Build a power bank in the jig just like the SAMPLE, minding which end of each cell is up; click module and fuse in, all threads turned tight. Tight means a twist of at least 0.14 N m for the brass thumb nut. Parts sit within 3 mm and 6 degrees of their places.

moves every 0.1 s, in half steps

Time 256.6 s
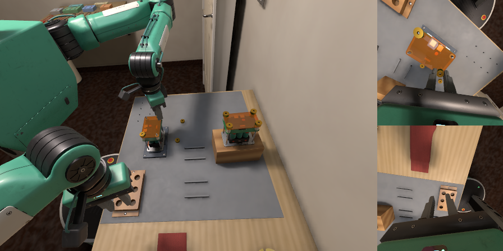C548 R451607287500600501406500467027e394546213 L463620372501600500460500592018e468556464

L498498501500586500500
L497498500500600500500e500498500
L497498500500602500500
L497498500500602500500
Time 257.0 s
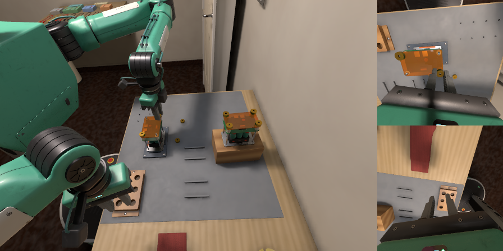C548 R451607287500600501406500467027e394547213 L463620371501600500533500594018e468556464

L498498501501600502500
L498498501500586500500
L498498501500566500500e500496500
L497498503500548500500
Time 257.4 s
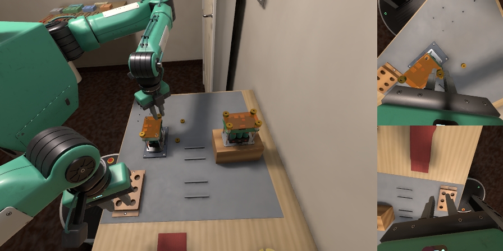C548 R451607287500600501406500467027e394547213 L463620371501600500580499560019e468556464

L498498501500532500500
L498498501500520500500
L498498501500512500500
hold
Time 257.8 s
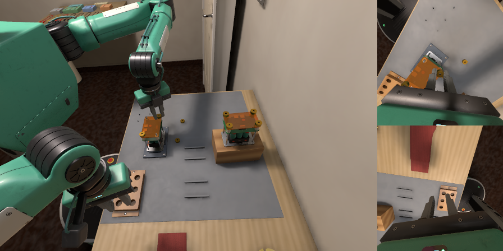C548 R451607287500600501406500467027e394547213 L463620372501600500587499549018e468556464

L498498501500502500500
hold
hold
L498498501500524500500
L498498501500544500500
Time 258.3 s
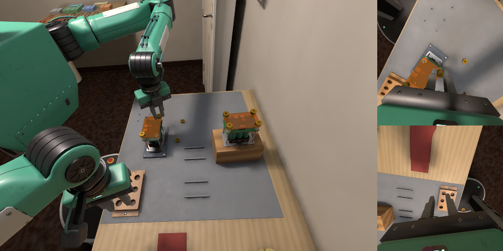C548 R451607287500600501406500467027e394547213 L463620372501600500589499547018e468557464

L497498500500544500500
L497498500500534500500
L498498501500522500500
L498498501500514500500
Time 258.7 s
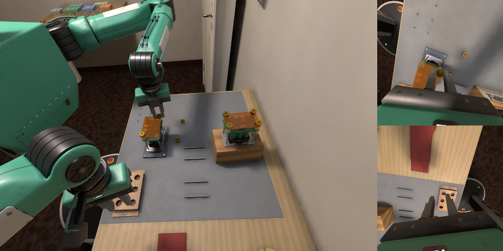C548 R451607287500600501406500467027e394547213 L463620371501600500598499520019e468557464

hold
hold
R502490509500484500505 L497498500500502500510
R505482519500464500500 L498494501500500500509
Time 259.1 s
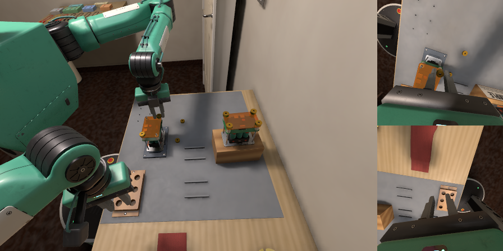C548 R451607287500600501407500462030e395547213 L463620371501600500599499516029e468557464

R512482537499442498500 L498480501500496500500
R517486553499426498500 L498462507500488500500e495476507
R519490562499420498500 L493442526500466500500
R519494562500418500500 L489432550500446500500
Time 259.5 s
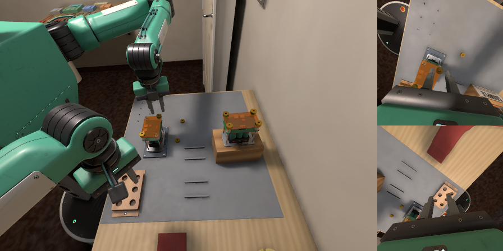C548 R455604296500600500432500426032e404546220 L463614373500600500597500523028e466553467

R519498562500418500500e554500541 L484442572500436500500
R519502562499418498500e551502541 L481458585500434500500
R521504560500418497500e548508541 L480474593500436500500
R520504559500418497500e547508545 L480488596500436500500
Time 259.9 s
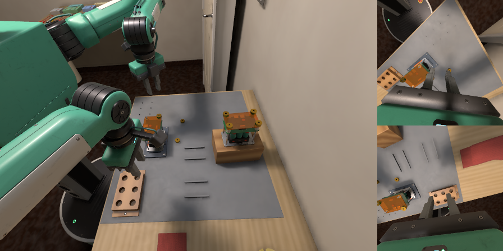C548 R460604311500600501497501400032e416546229 L459603392501600500571500570028e454550485

R520506559499416498500 L481502588501438502500
R518508557500416500500 L482514576501446502500
R520508556500418500500 L489518550501460502500
R520510556500418497500 L493520523500476500500
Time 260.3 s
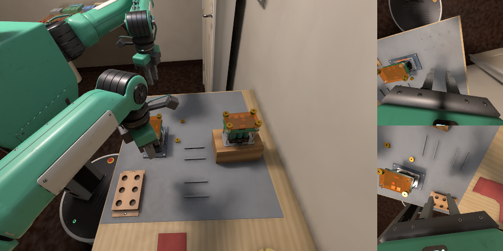C548 R465606324500600500557501418032e426549239 L456605408500600499537501593028e439554500

R520512556500418497500 L497512505500490500500
R519514555500418500500 L497502500
R517516556500418500500 L497498500
R517518556502418499500 L497498500502500499500
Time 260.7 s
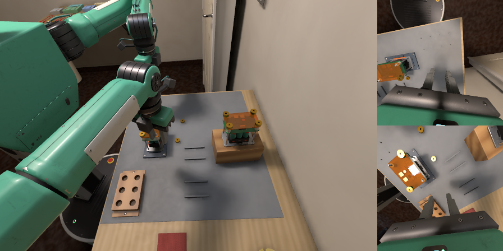C548 R469609336499600500594501467032e434553250 L456607409500600499533501594028e438555501

R516520554500418497500
R517522553500418497500
R516526551502416499500
R516528549500416500500e522520549
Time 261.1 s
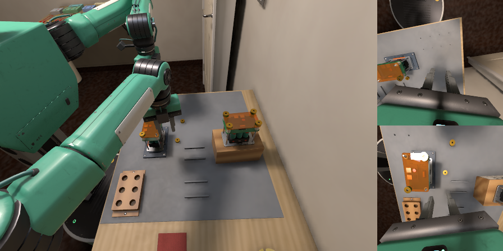C548 R474615349499600501595500530032e440558262 L456607409500600500533500594028e438555500

R517534546499418498500e520520550
R514540543500418497500e517522546
R511546535502418499500 Le500498500
R507550525500422500500
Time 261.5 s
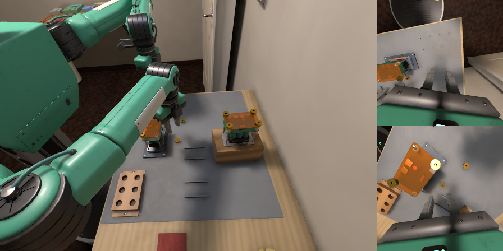C548 R477624358499600501560500580032e443562271 L456607409500600500533500594028e438555500

R501562514499440498500
R499570506500462497500
R498558501502482499500
R499538498
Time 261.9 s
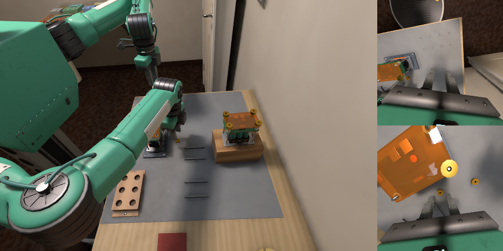C548 R478638360499600500531500595032e444570274 L456607409500600500533500594028e438554500

R499516498
hold
R497498500
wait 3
L497498497
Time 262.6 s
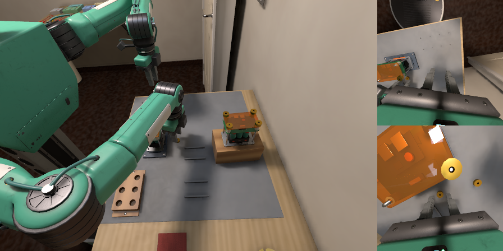C548 R478640360499600501531500595032e444571275 L456607409500600500533500594028e438554500

R497498497 L496498495
hold
hold
hold
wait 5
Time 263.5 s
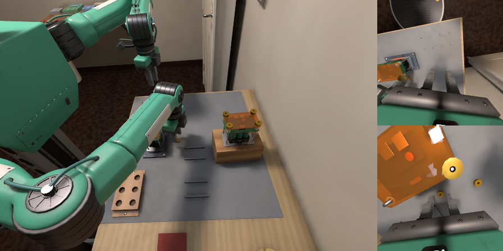C548 R478640360499600501531500595032e444571274 L456607409500600500533500594028e438554500

R497502500500506500500
R497508500500510500500
R497518500500512500500
R497524500499512498500
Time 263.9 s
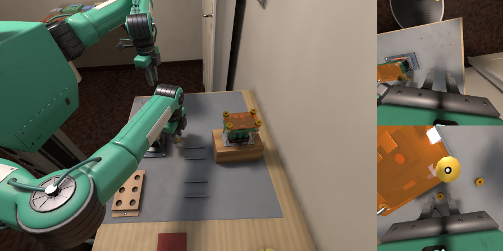C548 R478643360499600500538500592032e444572275 L456607409500600500533500594028e438554500

R497522500
R497514500500502500500
hold
R499500498
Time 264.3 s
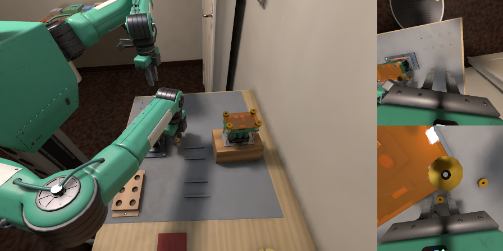C548 R478646361499600500540500592032e444574276 L456607409500600500533500594028e438554500

R499498498500500500467
hold
hold
hold
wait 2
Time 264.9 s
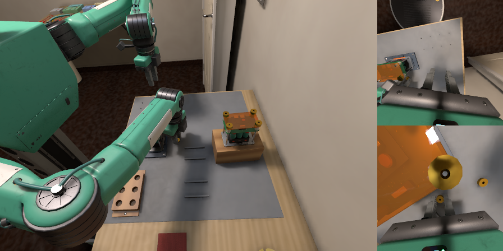C548 R478646361499600500540500592018e444574276 L456607409500600500533500594028e438554500

R497480497500494500500
R497460497500484500500
R493434495502460499500
R488414492502436499500
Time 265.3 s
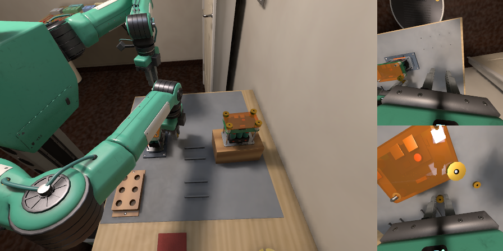C548 R477636360500600501519499598018e444570274 L456607409500600500533500594028e438554500

R480408488499426498500
R472410481497424500500
R462416472498424501500
R452428467500426500500
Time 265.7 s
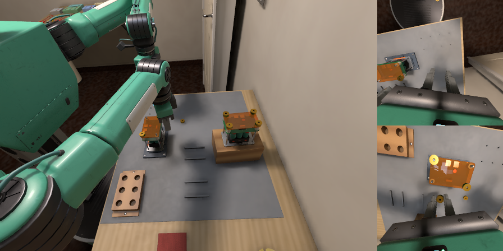C548 R471617355500600500462500592018e442559268 L456607409500600500533500594028e438554500

R446460462500430500500
R447490463498438501500
R468512477498460501500
R488522492500482500500
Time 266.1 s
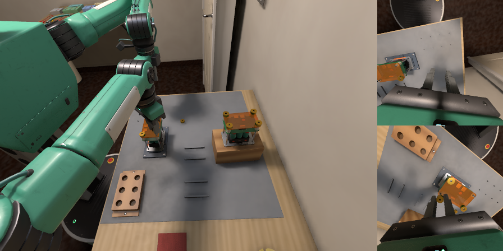C548 R462615349500600500431500572018e439557260 L456607409500600500533500594028e438554500

R496516498500494500500
hold
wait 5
R497498500
hold
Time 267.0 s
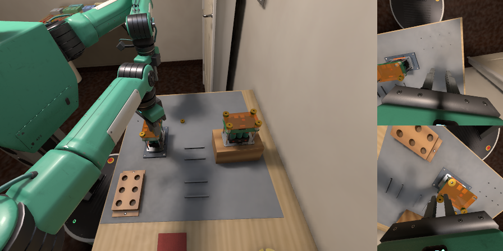C548 R462617349500600500429500570018e439559259 L456607409500600500533500594028e438554500

R497502500
R498506501
R498508501
R499508498
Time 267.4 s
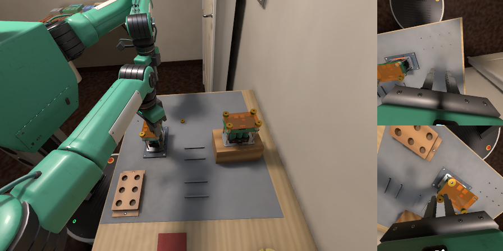C548 R462619350500600500429500570018e439559260 L456607409500600500533500594028e438554500

R499508498
R497506500
R497506500
R497508500
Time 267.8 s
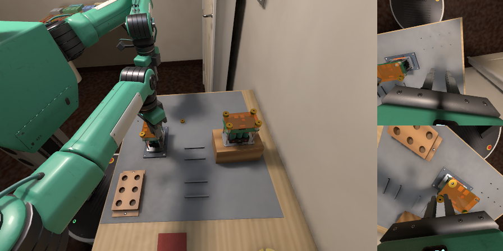C548 R462620350500600499429500570018e439560260 L456607409500600500533500594028e438554500

R497498500
hold
hold
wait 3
R497498500501544502500
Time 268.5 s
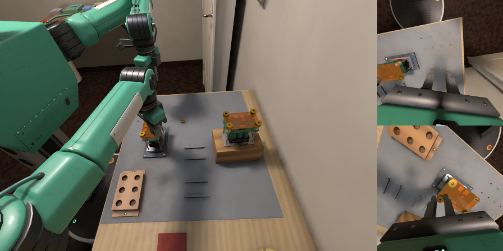C548 R462620350500600499429500570018e439560260 L456607409500600500533500594028e438554500

R497498500503586500500
R497498500502600499500
R497498500500602500500
R497498500501602502500
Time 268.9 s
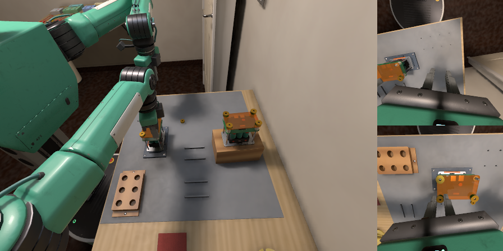C548 R462620350500600499492501600018e439560260 L456607409500600500533500594028e438554500

R499498498503602500500e499494498
R499498498503602500500
R499498498502602499500
R499498498502602499500
